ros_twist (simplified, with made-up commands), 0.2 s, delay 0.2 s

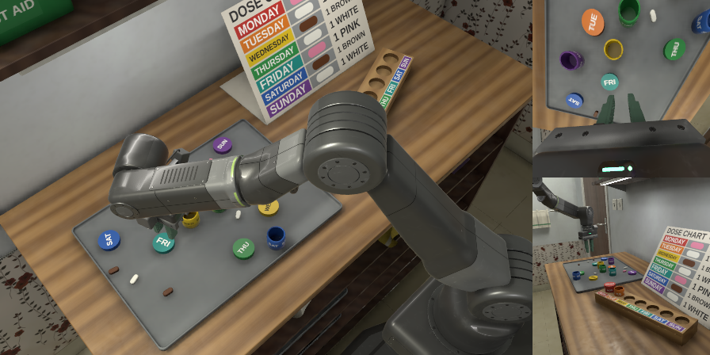R 578 344 949, 0 0 -100, -94 -35 0, 23. Base. Camera 45 540 1856, 44 -39 -81, -68 -74 -2

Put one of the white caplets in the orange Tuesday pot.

twist: {linear: {x: 0.011, y: 0.162, z: -0.055}, angular: {x: 0.00, y: 0.00, z: 0.00}}
gripper: {position: 0.023}
cmd_vel: {linear: {x: 0.000, y: 0.000}, angular: {z: 0.00}}
